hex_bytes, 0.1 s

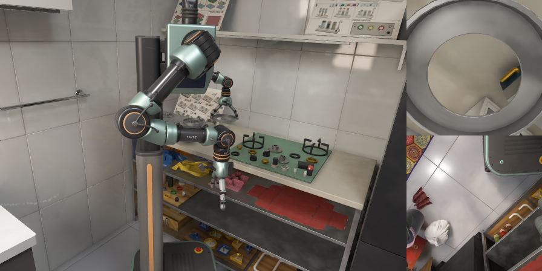R 87 577 938, 1 100 0, -14 0 99, 126, tips 0 -75 146, 12 74 147, -12 74 147. L 164 532 1812, 1 100 0, -100 1 -8, 126, tips 0 87 138, 12 -85 139, -12 -86 139. Base. Camera 1446, 2 34 94, 100 -5 0

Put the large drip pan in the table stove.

7E87F98068008008000008008008008008008008008008008087ED80D7FA7FB8000008008008008008008008008008007CE827836
